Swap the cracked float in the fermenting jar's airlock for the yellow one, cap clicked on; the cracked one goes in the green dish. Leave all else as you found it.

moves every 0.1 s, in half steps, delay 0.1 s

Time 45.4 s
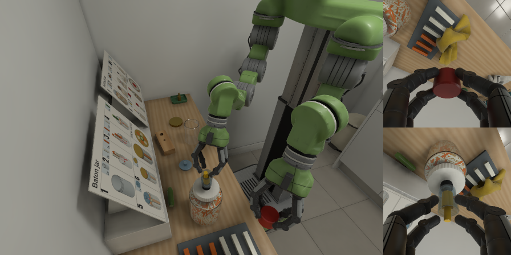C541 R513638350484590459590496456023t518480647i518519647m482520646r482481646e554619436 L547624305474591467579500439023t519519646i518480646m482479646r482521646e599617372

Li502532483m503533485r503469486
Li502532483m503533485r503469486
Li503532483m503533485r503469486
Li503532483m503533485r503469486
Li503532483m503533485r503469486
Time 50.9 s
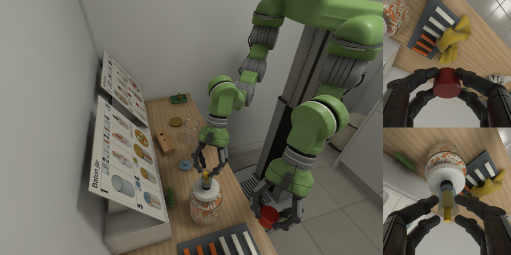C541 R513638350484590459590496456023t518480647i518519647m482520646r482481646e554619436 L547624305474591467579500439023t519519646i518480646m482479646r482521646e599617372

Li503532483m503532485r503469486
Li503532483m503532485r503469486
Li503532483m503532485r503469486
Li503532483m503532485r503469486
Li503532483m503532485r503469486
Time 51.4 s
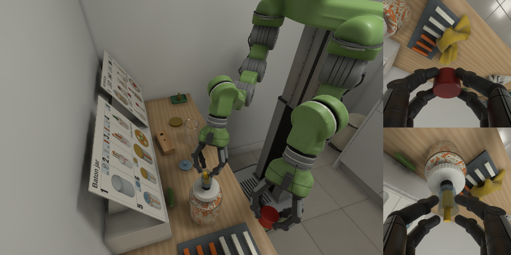C541 R513638350484590459590496456023t518480647i518519647m482520646r482481646e554619436 L547624305474591467579500439023t519519646i518480646m482479646r482521646e599617372

Li503532483m503532485r503469486
Li503532483m503532485r503469486
Li503532483m503532485r503469486
Li503532483m503532485r503469486
Li503532483m503532485r503469486
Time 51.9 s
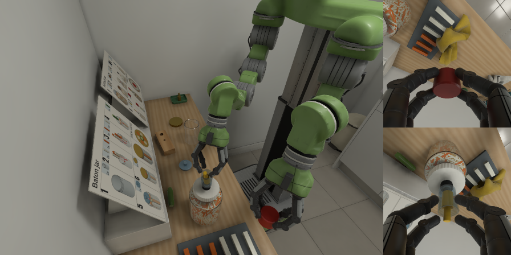C541 R513638350484590459590496456023t518480647i518519647m482520646r482481646e554619436 L547624305474591467579500439023t519519646i518480646m482479646r482521646e599617372

Li503532483m503532485r503469486
Li503532483m503532485r503469486
Li503532483m503532485r503469486
Li503532483m503532485r503469486
Li503532483m503532485r503469486
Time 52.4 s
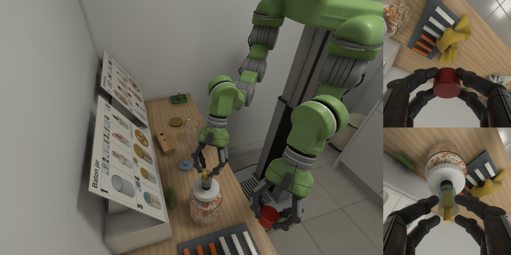C541 R513638350484590459590496456023t518480647i518519647m482520646r482481646e554619436 L547624305474591467579500439023t519519646i518480646m482479646r482521646e599617372

Li503532482m503532485r503469486
Li503532482m503532485r503469486
Li503532483m503532485r503469486
Li503532483m503532485r503469486
Li503532483m503532485r503469486
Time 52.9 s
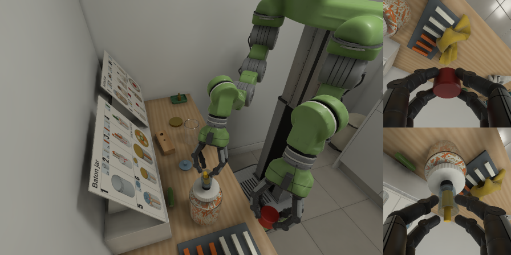C541 R513638350484590459590496456023t518480647i518519647m482520646r482481646e554619436 L547624305474591467579500439023t519519646i518480646m482479646r482521646e599617372

Li503532483m503532485r503469486
Li503532483m503532485r503469486
Li503532483m503532485r503469486
Li503532483m503532485r503469486
Li503532483m503532485r503469486
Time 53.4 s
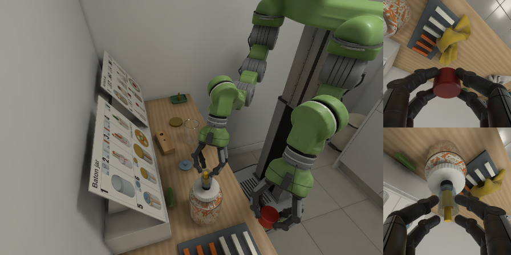C541 R513638350484590459590496456023t518480647i518519647m482520646r482481646e554619436 L547624305474591467579500439023t519519646i518480646m482479646r482521646e599617372

Li503532482m503532485r503469486
Li503532482m503532485r503469486
Li503532483m503532485r503469486
Li503532483m503532485r503469486
Li503532483m503532485r503469486
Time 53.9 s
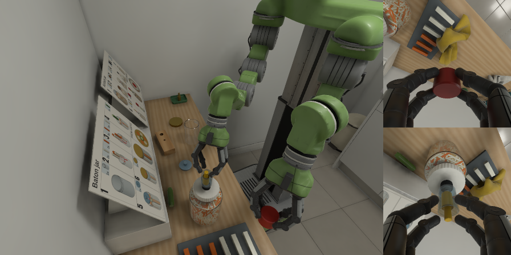C541 R513638350484590459590496456023t518480647i518519647m482520646r482481646e554619436 L547624305474591467579500439023t519519646i518480646m482479646r482521646e599617372

Li503532482m503532485r503469486
Li503532482m503532485r503469486
Li503532483m503532485r503469486
Li503532483m503532485r503469486
Li503532483m503532485r503469486
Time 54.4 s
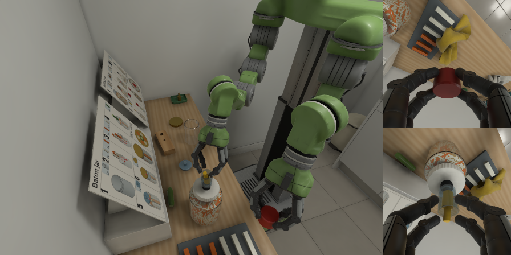C541 R513638350484590459590496456023t518480647i518519647m482520646r482481646e554619436 L547624305474591467579500439023t519519646i518480646m482479646r482521646e599617372

Li503532482m503532485r503469486
Li503532482m503532485r503469486
Li503532483m503532485r503469486
Li503532483m503532485r503469486
Li503532483m503532485r503469486
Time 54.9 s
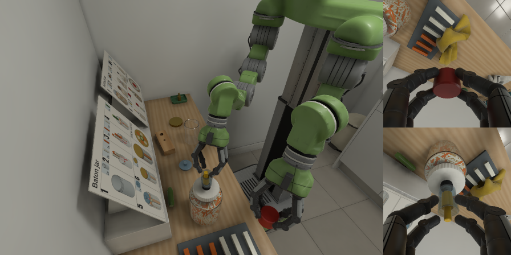C541 R513638350484590459590496456023t518480647i518519647m482520646r482481646e554619436 L547624305474591467579500439023t519519646i518480646m482479646r482521646e599617372

Li503532482m503532485r503469486
Li503532482m503532485r503469486
R503496503t500501500i500499500m500499500 Li503532483m503532485r503469486
R503486503501500498500 Li503532483m503532485r503469486
R501476502502500494500 Li503532483m503532486r503469486
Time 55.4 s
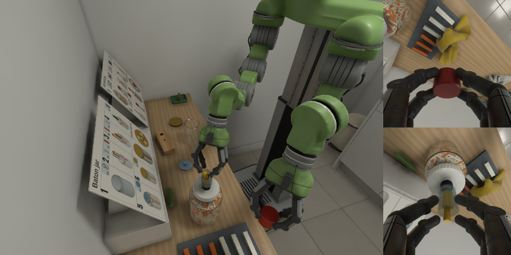C541 R513637350484590459590496456022t518481647i518519647m482519646r482481646e554619436 L547624305474591467579500439023t519519646i518480646m482479646r482521646e599617372

R496472499504500493500 Li503532482m503532485r503469486
R493474494504500493500 Li503532482m503532485r503469486
R491482487504500493500 Li503532483m503532485r503469486
R489490480504500495500i500501500 Li503532483m503532486r503469486
R486496477502500494500 Li503532483m503532486r503469486
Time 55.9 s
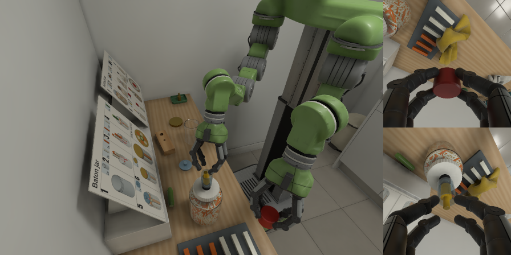C541 R511632348490592462589492456021t518481647i518519647m482519646r482481646e551608431 L547624305474591467579500439023t519519646i518480646m482479646r482521646e599617372

R487500480502500494500 Li503532482m503532485r503469486
R492506485 Li503532483m503532485r503469486
R495508490t500503500i500497500m500498500r500502500 Li503532483m503532485r503469486
R499508498t500505500i500495500m500496500r500504500 Li503532482m503532485r503469486
Rt500505500i500495500m500496500r500504500 Li503532482m503532485r503469486
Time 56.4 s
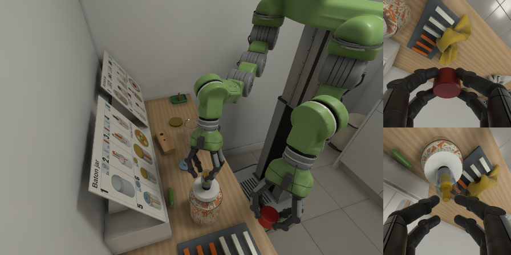C541 R508634342493593464589490456019t518483647i518518647m482518646r482481646e549602429 L547624305474591467579500439023t518519646i518480646m482479646r482521646e599617372

Rt500505500i500495500m500496500r500504500 Li503532482m503532485r503469486
R501498502t500505500i500495500m500496500r500504500 Li503532483m503532485r503469486
Rt500505500i500495500m500496500r500504500 Li503532483m503532485r503469486
Rt500500499i500500499m500495500r500504500 Li503532482m503532485r503469486
Rt500499499m500495500r500504500 Li503532482m503532485r503469486
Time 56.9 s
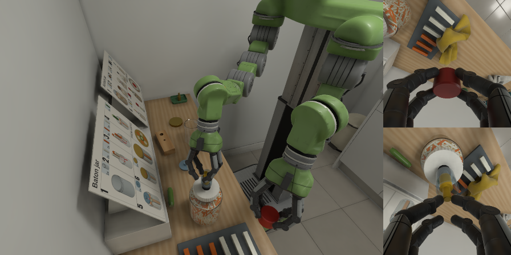C541 R508634342492593463589490456009t518489647i518514648m482512646r482487646e549602429 L547624305474591467579500439023t518519646i518480646m482479646r482521646e599617372

R501496504m500495500r500504500 Li503532482m503532485r503469486
R503494505i500499500m500495500r500504500 Li503532482m503532485r503469486
R506494508494500507500i500500501m500496500r500505500 Li503532483m503532485r503469486
R511496512490500512500i500499500m500499500r500502500 Li503532483m503532485r503469486
R509500511493500510500t500505498i500493497m500493497r500506497 Li503532482m503532485r503469486
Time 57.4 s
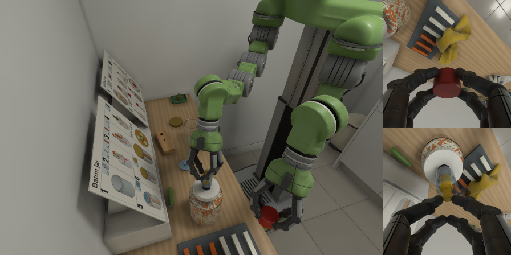C541 R509633343490592461589491456011t518487646i518515647m482506647r482492647e550608430 L546624305474591467579500439023t518519646i518480646m482479646r482521646e599617372

R504500507t500510496i500486494m500487493r500512493 L503496505500500500500i503532482m503532485r503469486
R501502504t500510496i500485494m500485493r500514493 L501498502i503532482m503532485r503469486
Ri500487495 Li503532482m503532485r503469486
Ri500487495m500486493 Li503532482m503532485r503469486
Rt500510496 Li503532482m503532485r503469486
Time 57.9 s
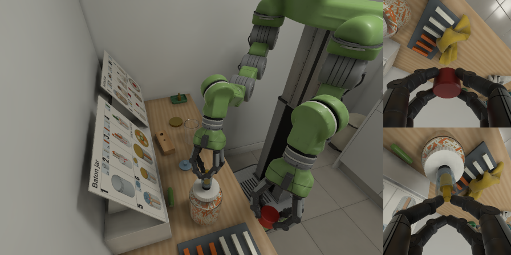C541 R510634343487590459590493456007t518489646i518512646m482505646r482494646e551610431 L547624305475591468579500439023t518519646i518480646m482479646r482521646e599617372

Ri500486495m500486493 Li503532482m503532485r503469486
R505498504501500502500i500486494r500514493 Li503532482m503532485r503469486
R506498502504500507500i500485494m500485493r500515493 Li503532482m503532485r503469486
Rm500485492 Li503532482m503532485r503469486
Rt500508497i500488495m500488494r500511495 Li503532482m503532485r503469486
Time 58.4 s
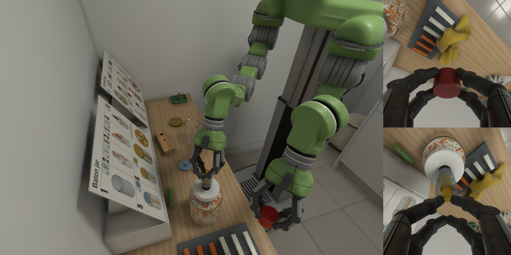C541 R510634343484591461590497456007t518489646i518512646m482505646r482494646e552609430 L547624305475591468579500439023t518519646i518480646m482479646r482521646e599617372

Rt500503499i500496498m500496498r500504498 Li503532482m503532485r503469486
Rt500499500i500501500m500501500r500499500 Li503532483m503532486r503469486
R501496504i500501500m500501500r500499500 Li503532483m503532486r503469486
Rt500498500i500502500m500502500r500498500 Li503532483m503532485r503469486
R501498502t500498500i500502500m500502500r500498500 Li503532483m503532485r503469486
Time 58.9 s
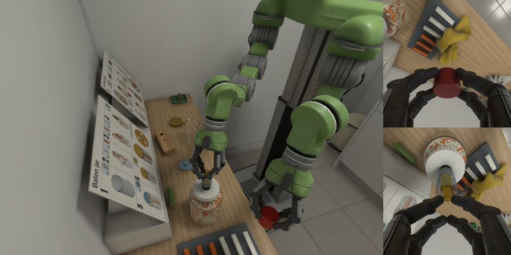C541 R510634343484591461590497456010t518488646i518514646m482506646r482492646e552609430 L546624305475591468579500439023t518519646i518480646m482479646r482521646e599617372

Rt500494500i500505500m500507500r500493500 Li503532482m503532485r503469486
Rt500494500i500506500m500512500r500490500 Li503532482m503532485r503469486
Rt500496500i500503500 Li503532482m503532485r503469486
Li503532482m503532485r503469486
R501494504 Li503532482m503532485r503469486
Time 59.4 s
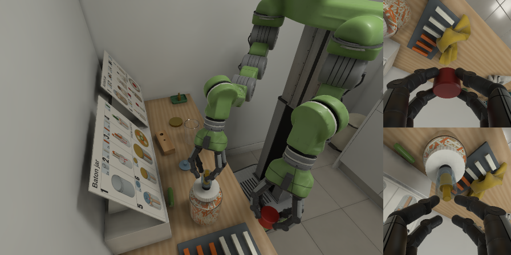C541 R510634343484591461590497456022t518481646i518519646m482518646r482482646e552609430 L547624305475591468579500439023t518519646i518480646m482479646r482521646e599617372

R502480509500504500500 Li503532482m503532485r503469486
R499466516500506500500 Li503532482m503532485r503469486
R496466536500508500500 Li503532482m503532485r503469486
R488474563502510501500 Li503532482m503532485r503469486
R481484588501512502500 Li503532483m503532486r503469486
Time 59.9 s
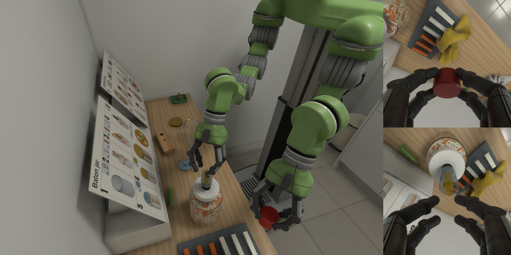C541 R509628348482591462588497452022t518481646i518519646m482519646r482481646e552610432 L547624305475591468579500439023t518519646i518480646m482479646r482521646e599617372

R477488602501512502500 L500496508i503532483m503532486r503469486
R477492608502514501500 L490498520499504502500i503532483m503532485r503469486
R477492610502514499500 L477500537497510503500i503532483m503532485r503469486
R477494610502514499500 L461502557496516505500i503532482m503532485r503469486
R475492607504514501500 L449502575496520507500i503532482m503532485r503469486
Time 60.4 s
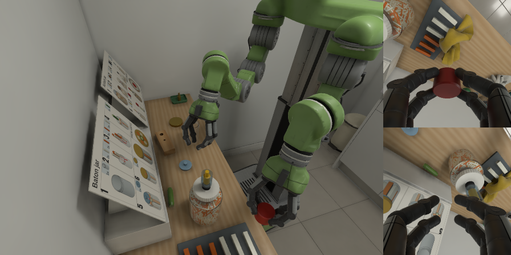C541 R503625371477590464582498443022t518481646i518519646m482519646r482481646e551619443 L544624309472591468577501436023t518519646i518480646m482479646r482521646e598618374

R477492604504514501500 L442504585495522509500i503532482m503532485r503469486
R481494596504512501500 L439504589495524509500i503532482m503532485r503469486
R484496577502510499500 L437504588495524509500i503532483m503532485r503469486
R489496553502506499500 L438504586495524509500i503532483m503532485r503469486
R494498527 L441512583495524509500i503532483m503532485r503469486
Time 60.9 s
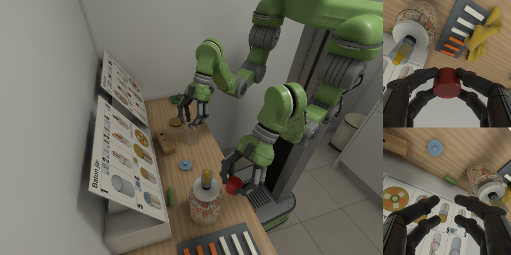C541 R498623398472590467575499434022t518481646i518519646m482519646r482481646e551622459 L527625332459586471561502421022t518519646i518480646m482479646r482521646e595626385

R499500510502502501500 L447516576495524509500i503532483m503532485r503469486e496524530
Re517466520 L460516559498518508500i503532483m503532485r503469486
L476514539498512506500i503532483m503532485r503469486
L490508520i503532483m503532485r503469486
Li503532483m503532485r503469486
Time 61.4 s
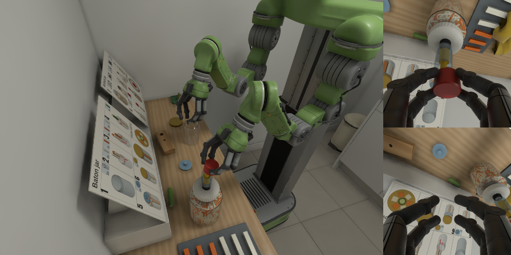C541 R497624400472591469574500433022t518481646i518519646m482519646r482481646e551622459 L515629347449583475547503412022t518519646i518480646m482479646r482521646e595632390

L501500502500502500500i503532483m503532485r503469486
Li503532483m503532485r503469486
L501498502i503532483m503532485r503469486
Li503532483m503532485r503469486
Li503532483m503532485r503469486
Li503532483m503532485r503469486
L501496502i503532483m503532485r503469486
Li503532483m503532485r503469486
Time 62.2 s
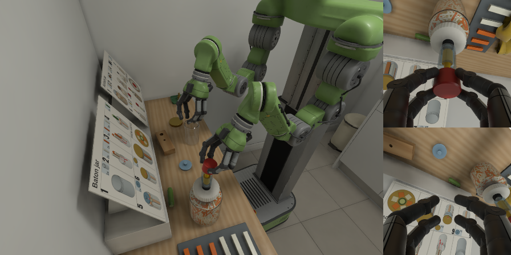C541 R497624400472591469574500433022t518481646i518519646m482519646r482481646e551622459 L515629348449583476546503411022t518519646i518480646m482479646r482521646e595631390

Li503532483m503532485r503469486
Li503532483m503532485r503469486
Li503532483m503532485r503469486
L503500503i503532483m503532485r503469486
L503504503i503532483m503532485r503469486
L501508502i503532483m503532485r503469486
L501510502i503532483m503532485r503469486
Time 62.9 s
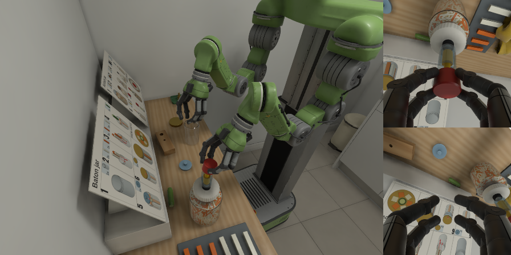C541 R497624400472591469574500433022t518481646i518519646m482519646r482481646e551622459 L515630348449583476546503411022t518519646i518480646m482479646r482521646e595632390

L501508502i503532483m503532485r503469486
L501508502i503532483m503532485r503469486
L501508502i503532483m503532485r503469486
L501508504i503532483m503532485r503469486
L501508504501500498500i503532483m503532486r503469486
